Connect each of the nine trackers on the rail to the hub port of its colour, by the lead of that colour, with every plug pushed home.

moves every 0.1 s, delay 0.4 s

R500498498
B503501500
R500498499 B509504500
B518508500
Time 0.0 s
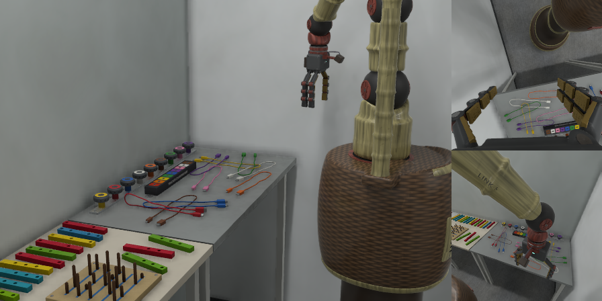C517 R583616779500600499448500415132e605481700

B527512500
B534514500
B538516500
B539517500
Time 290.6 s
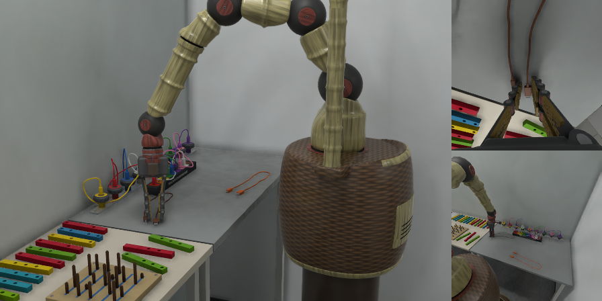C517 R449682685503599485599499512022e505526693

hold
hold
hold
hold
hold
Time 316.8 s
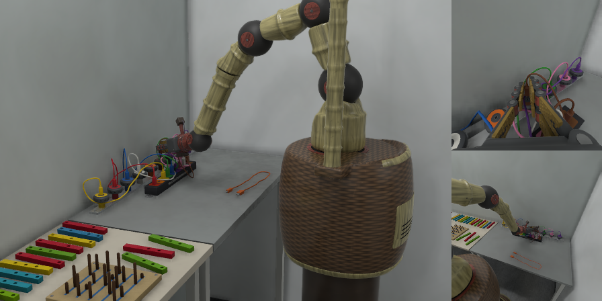C517 R442663805444531577581500559011e528552724

R502502500500500500508
R502502500
hold
R503502498
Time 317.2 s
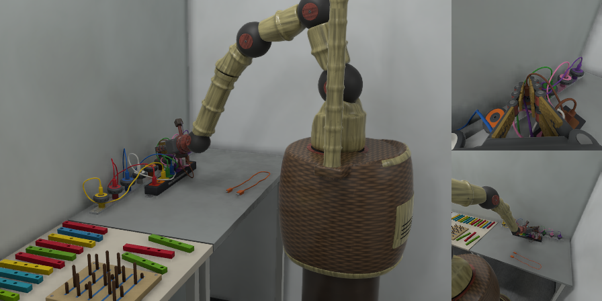C517 R441665805445532577581498559011e527553724

R504502497
R505502496
R505502496
hold
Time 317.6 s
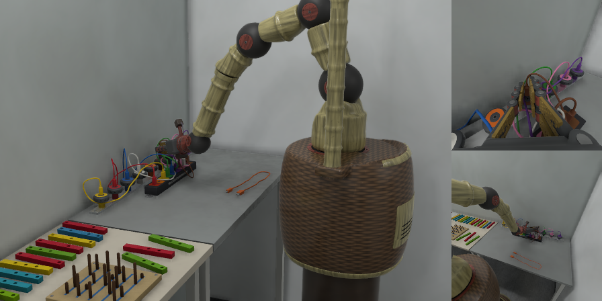C517 R441665805445531577581498559011e526553725

R503503498
R503503499499500500490
hold
hold
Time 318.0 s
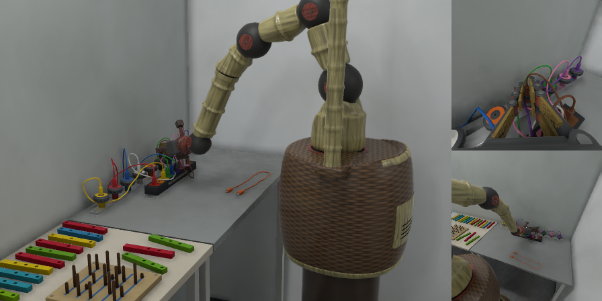C517 R442665804445531577581498559012e527553724

hold
hold
hold
hold
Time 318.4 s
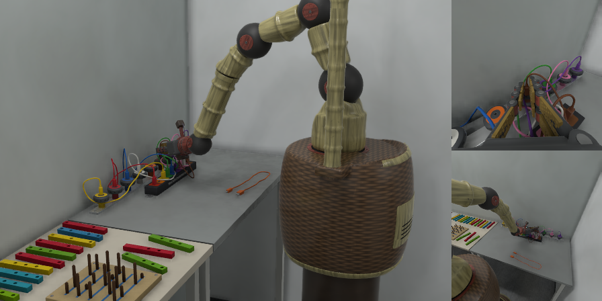C517 R442665804445531577581499559011e527554724

R503505499
R503508498
R503510498
R503511497
R504513498
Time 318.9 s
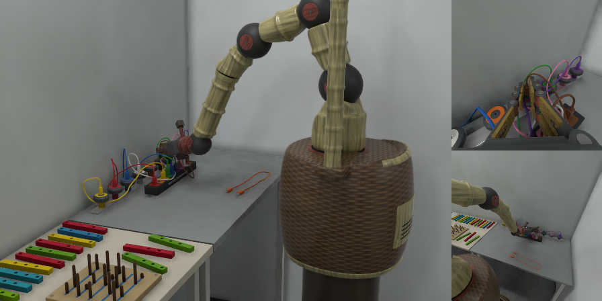C517 R442665804445531577581498558011e527554724

R504515498
hold
hold
hold
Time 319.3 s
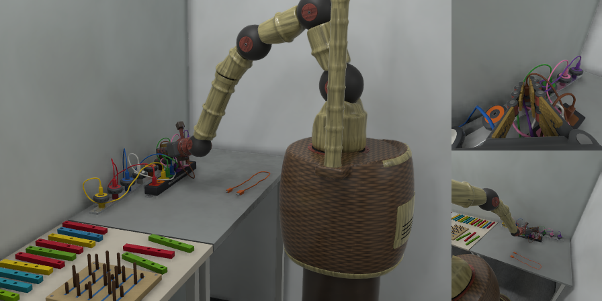C517 R442666804445529578581498558011e526555724

R504516497
R505519497
R505519497
R505518497
hold
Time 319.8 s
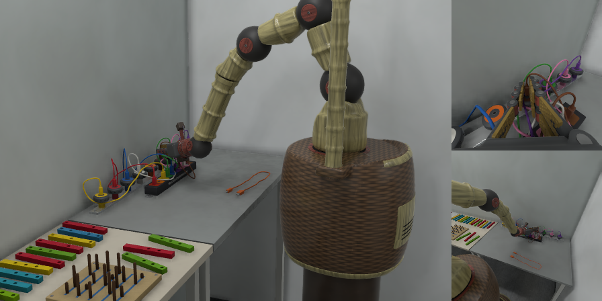C517 R442667804445529578581498558011e525556725

hold
R503508498
R502501499496499497510
R502499500497499498509
R502500499
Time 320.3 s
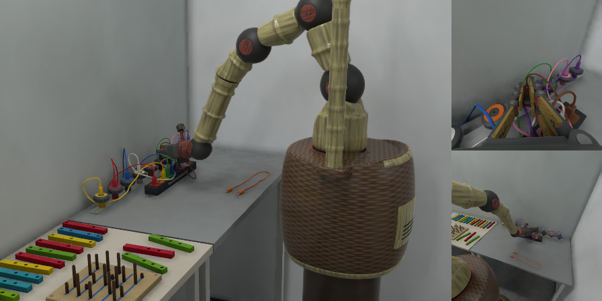C517 R442667804444528578581499558011e525558725

hold
hold
R503497499
R504497499
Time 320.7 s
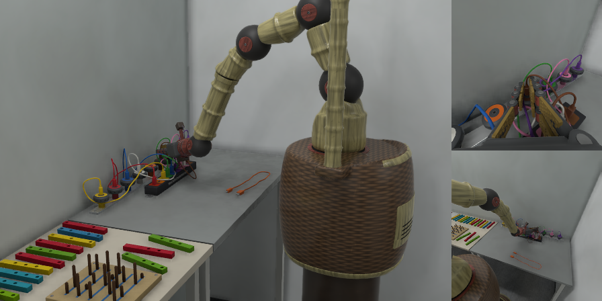C517 R442667804445530578581498559011e526555725

R508494493
R515490486
R524482475498500499500
R531475467496500497500
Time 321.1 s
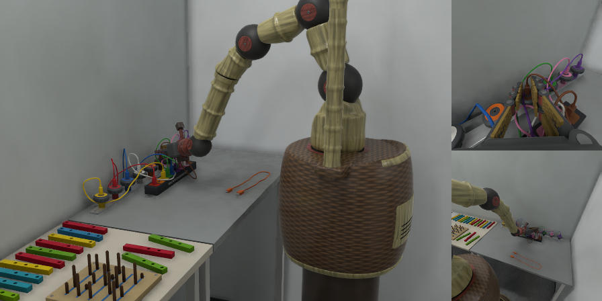C517 R442667804445531577581498559020e526555724

R531468463492502495500
R527467462489504492508
R522472460485508490500
R519482458482511489500
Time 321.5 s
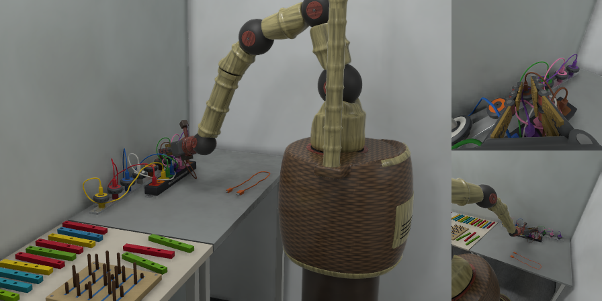C517 R448664798445533577581498559020e530548721

R517489459481514490500
R516493462482515492500
R516495465483515493500
R516495467484515494500
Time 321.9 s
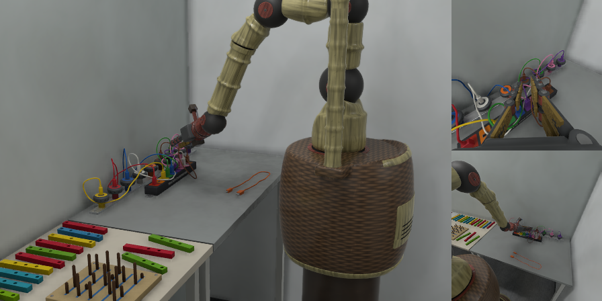C517 R460652782453549573584498555020e539526710

R516495468484514495500
R516496468483514496500
R516496468483515497500
R516497466482515497500
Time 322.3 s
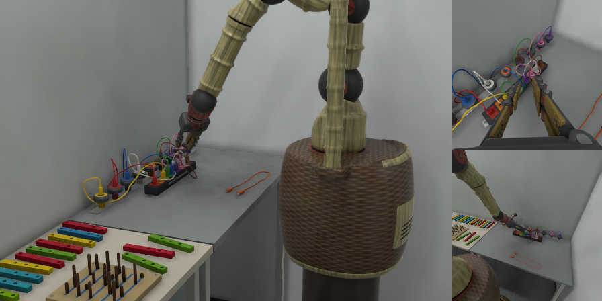C517 R467648766474571566593499537028e538510704

R517498464481516498500
R517498462480517499500
R517499460479517501500
R516500458478518502500
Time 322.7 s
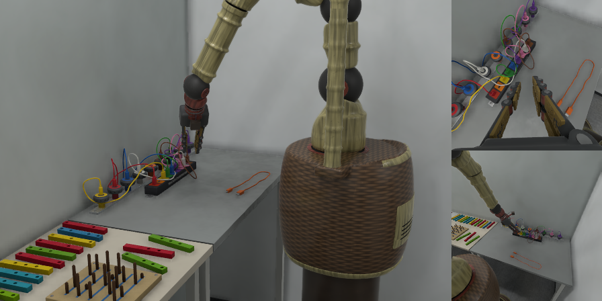C517 R474647752491585551598500517028e536500702

R515500457478519504500
R514500456478519505500
R515500454479518506500e507493504
R517501451481517507500e510495500
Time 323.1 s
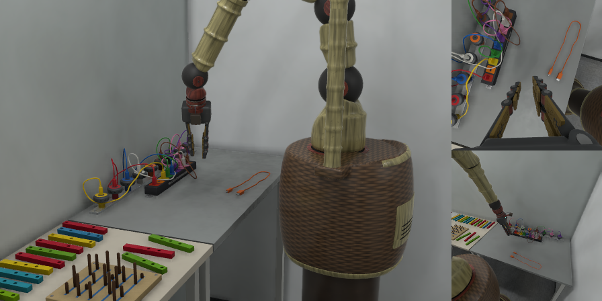C517 R480647739501595531600500497028e537493702

R518501451485514506500e512496494
R519501453489510505500e513497490
R515498463493506503500e511497489
R512498474
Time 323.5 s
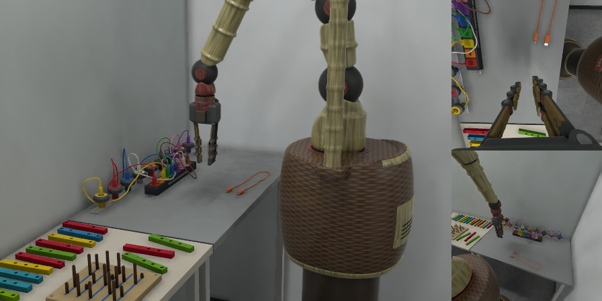C517 R487647720500600501596500471028e542489703

R506499487
hold
hold
R501498500
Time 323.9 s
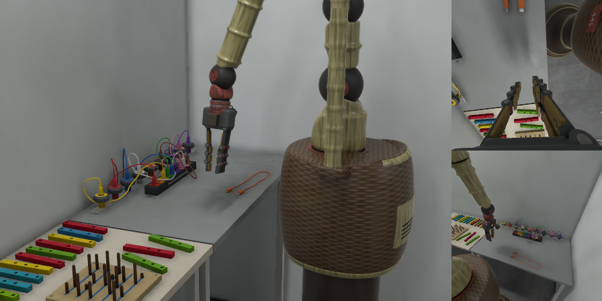C517 R495648701491598484589501454028e548487699

hold
B501494500
B503482500
B506468500
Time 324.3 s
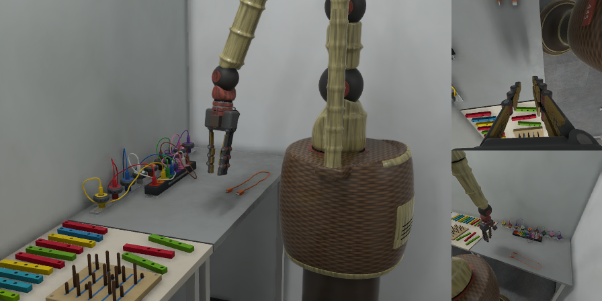C517 R497648696491598483588500453028e549487697

B509456499
B511447499
B511440499
B512438499
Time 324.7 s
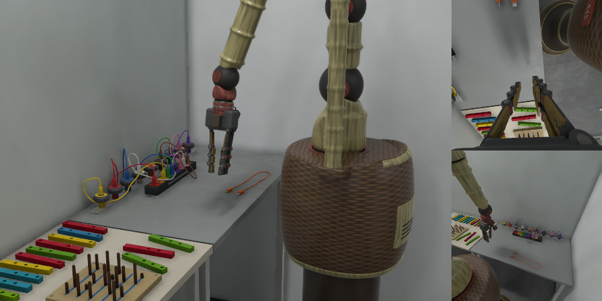C517 R497648697491598483588500453028e550486700

B512438499
B511443499
B509450499
B508461500
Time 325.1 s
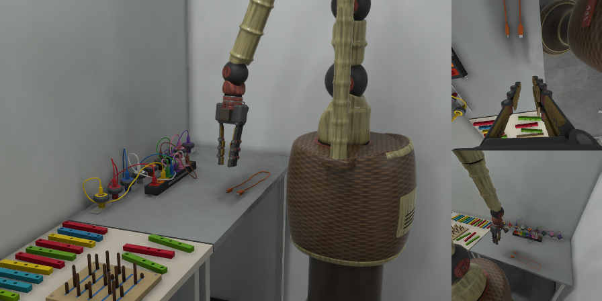C517 R505648719491598482588500452028e558486721

B505473500
B502487500
hold
hold
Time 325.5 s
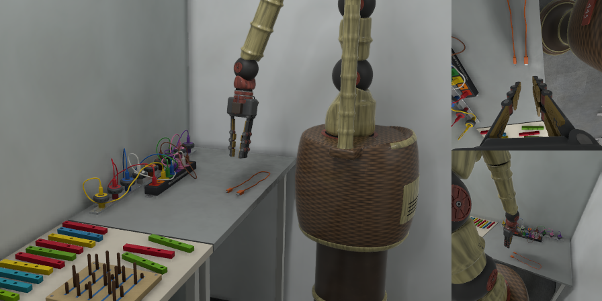C517 R514648740491598482588500452028e566487743

hold
hold
hold
hold
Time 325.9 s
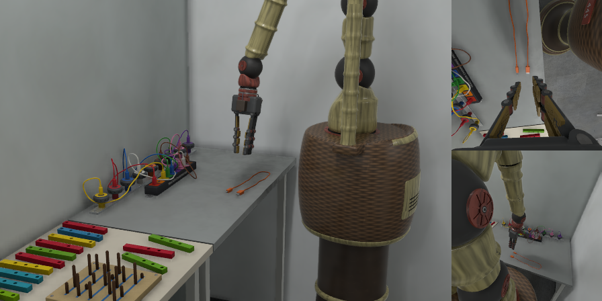C517 R517648749491598482588500452028e569486750

hold
hold
R501508499
R500518499500499500500
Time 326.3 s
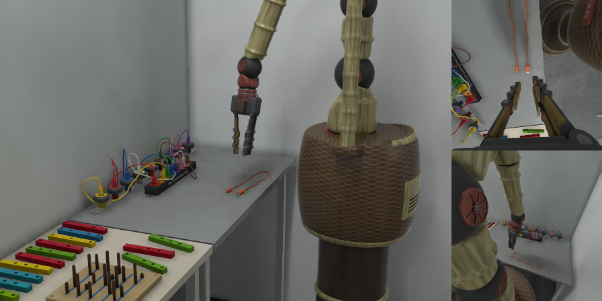C517 R517648749491598482588500452028e569487750

R500531499500498500500
R500539499500497501500
R501543499500497501500
R502538500500497501500
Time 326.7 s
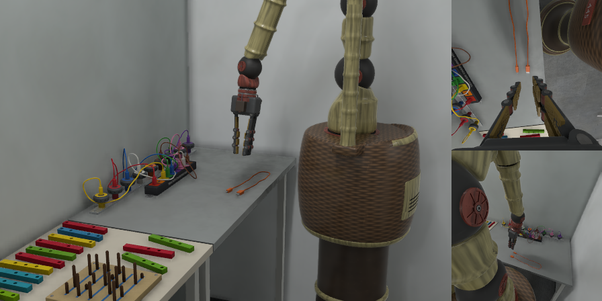C517 R517649748491598482588500452028e568487750

R502529501
R502520501
R501510500
R501503500
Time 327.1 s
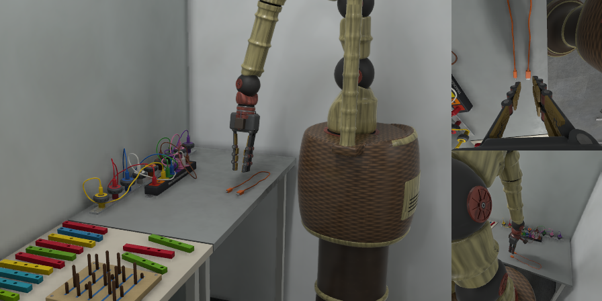C517 R516665748492598482590499456028e558499752

hold
hold
R501491501
R500482502499501500500
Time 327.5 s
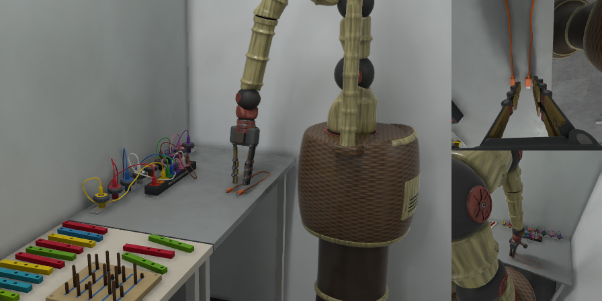C517 R517675748492598482590500457028e554508753

R495472506497503502500
R490471511496504502500
R486491515496504502500e495499513
R486515515496504502500
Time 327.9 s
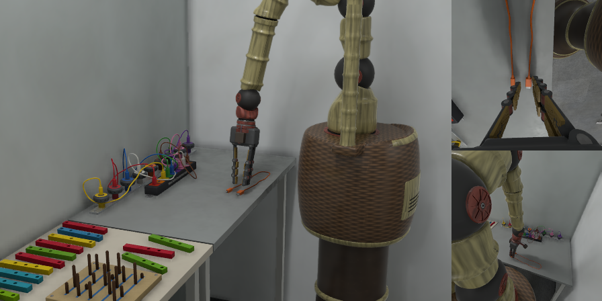C517 R516674748491598482590500457028e555507753

R491526509
R496519504
R502510500
R502503499
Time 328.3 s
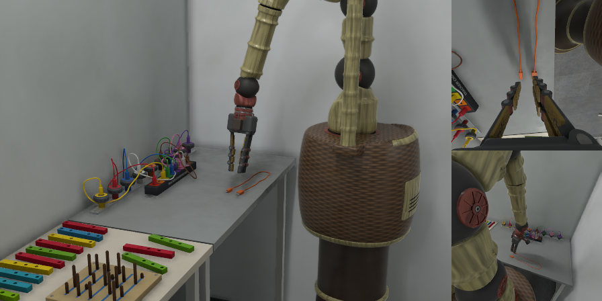C517 R512665752487597478588501453028e559502756

hold
hold
R501499501
hold
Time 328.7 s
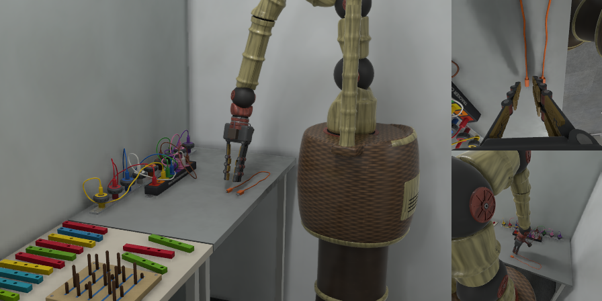C517 R509674754486596476587500451028e554510759

R502497500
R502490500
R503482499501499499500
R509476494503497498500e502478493
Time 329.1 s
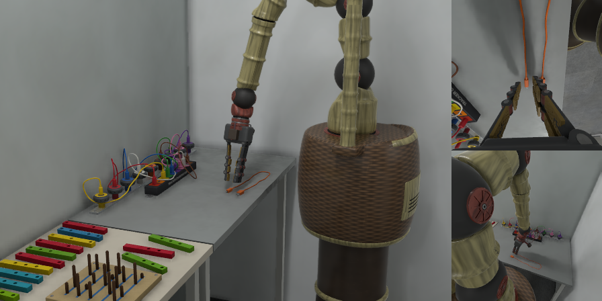C517 R509675754486596476587500451028e554510759

R515477488504495498500
R516496487504495498500
R516519488503495498500
R510525493502497498500
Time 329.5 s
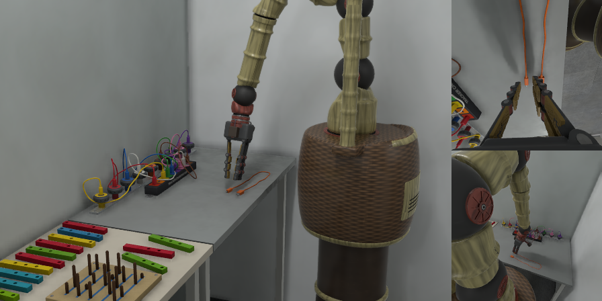C517 R509672754486596476587500451028e556507758

R504518498
R502509500
R503503500
hold
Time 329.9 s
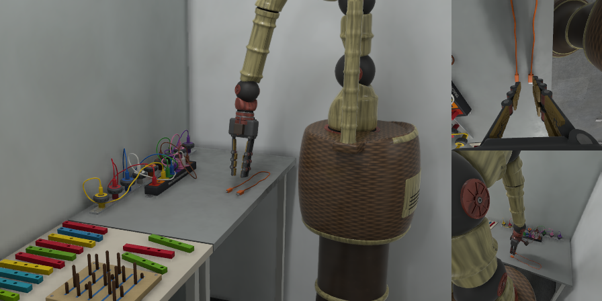C517 R515668750491598481590500457028e555504754

hold
hold
R501499501500497500500
R503499501501494500500
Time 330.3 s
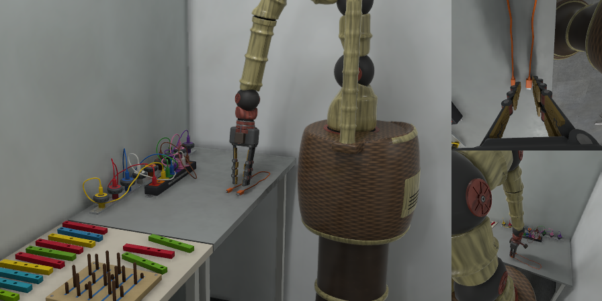C517 R516676748492598482591500458028e553508754

R504500500502492500500
R505502499503491499500
R505506499502491499500
R504510500501493500500
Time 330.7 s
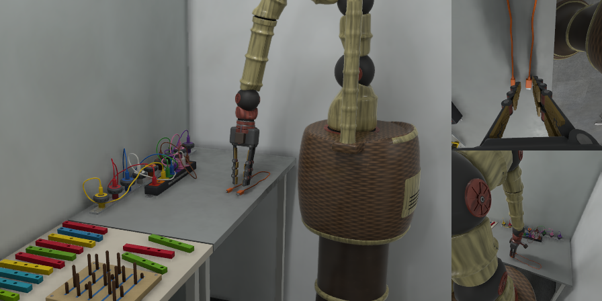C517 R516676748492598482591500459028e553508754

R503512501501496500500
R502510501
R501507500
R501504500
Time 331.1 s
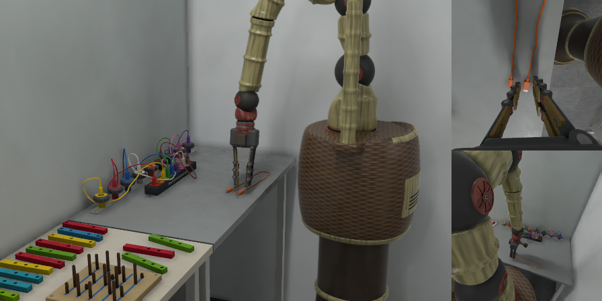C517 R518677748495599484595500470028e551509753

R502502500
hold
R502502500500500500472
hold
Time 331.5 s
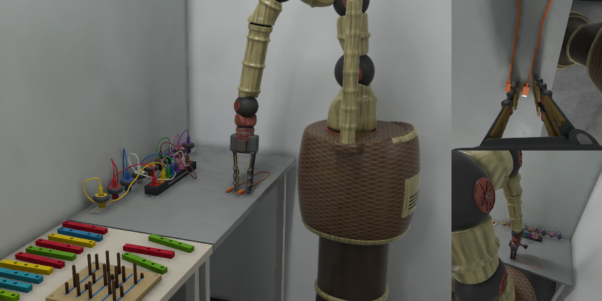C517 R518682748496599485597500475028e549513753

hold
hold
hold
hold
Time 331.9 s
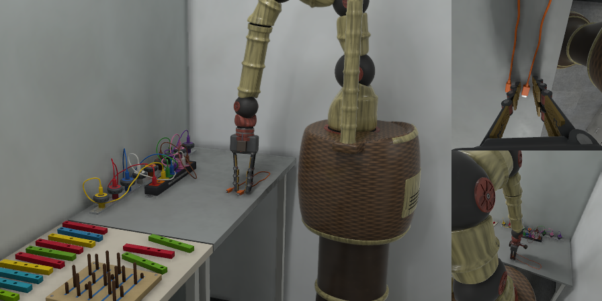C517 R518682748497599485597500474028e548513753

hold
hold
hold
hold
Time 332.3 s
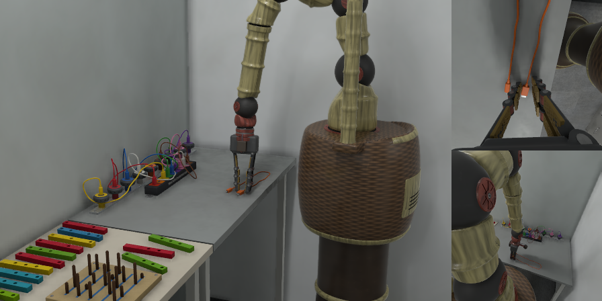C517 R519682748497599485597499474022e547513753

hold
hold
R501499500500500500500
hold
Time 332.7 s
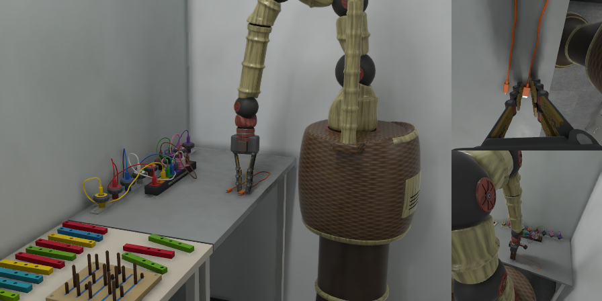C517 R519682748498599485597499474017e547513753

hold
hold
R502498500
hold
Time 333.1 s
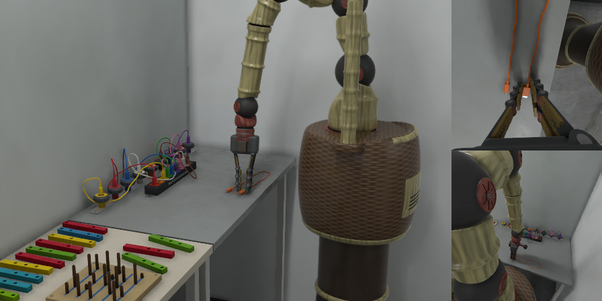C517 R519682748498599485597498474017e547513753

hold
hold
R501498500500500500510
R501498500500500500506
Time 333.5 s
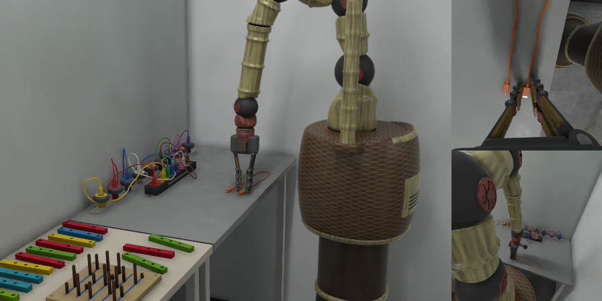C517 R519682748498599485597499474017e547513753

hold
hold
hold
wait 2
R500499501500500501500
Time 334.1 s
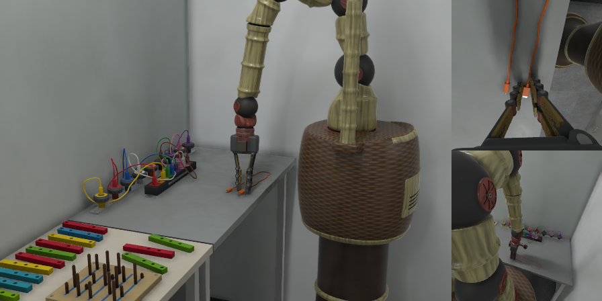C517 R519682748498599485597498474017e547512753

R499499501500503502500
R500499500499513500500
R502499499499521497500
R502500499499516498500
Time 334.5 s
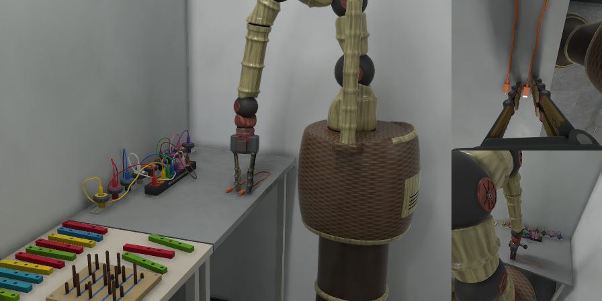C517 R519682748498599485597498474023e547512753

R501502500499507499477
hold
hold
R502501500500499501500
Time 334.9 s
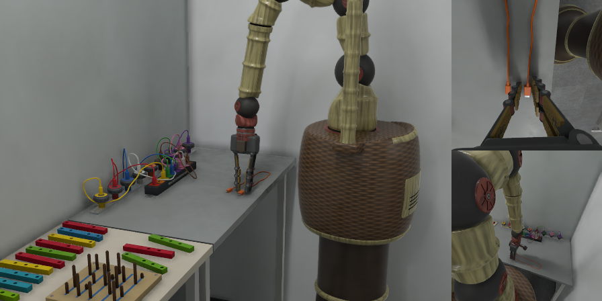C517 R518682748496599485593498463023e548512753

hold
hold
hold
hold
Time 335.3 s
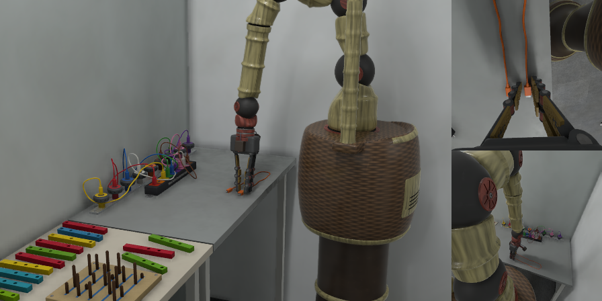C517 R519682748497599485588496453023e547512754

hold
hold
hold
hold
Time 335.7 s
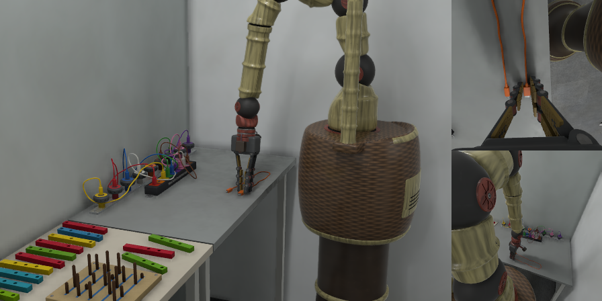C517 R519682748497599485588496453016e547513754

R499492501
R499484501
R500476500501499500500
R500473500502498499500
R497474500503496498500
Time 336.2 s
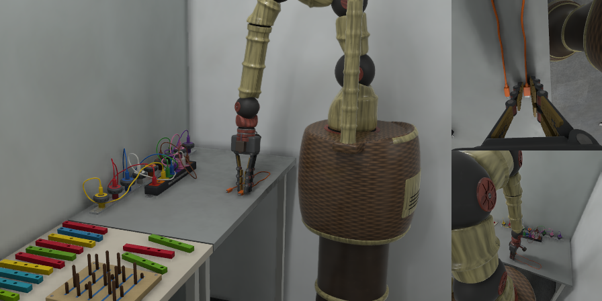C517 R519682748497599484588496453016e547513754

R495477500504494498500
R491479500506492497500
R489480499508491496500
R487484499509489496500
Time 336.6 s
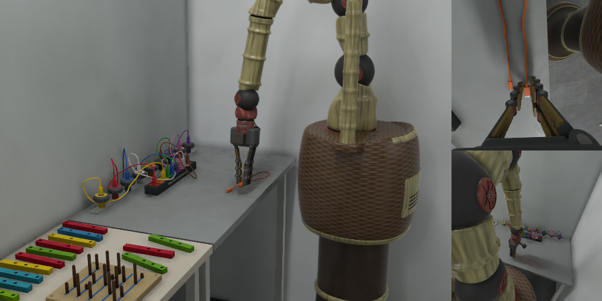C517 R518674748496599486589497455016e549505752

R485486500510488497500
R483486500512486497500e494498479
R480485500516483498500e494501473
R475486500520479498500
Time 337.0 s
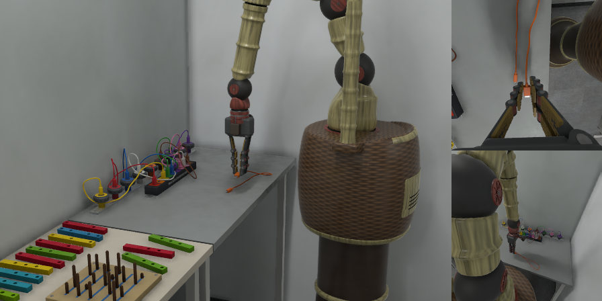C517 R515666748500600493593497462016e544496748

R471488500522476500500
R468489500523475502500
R469491501523475504500
R470492501523475506500
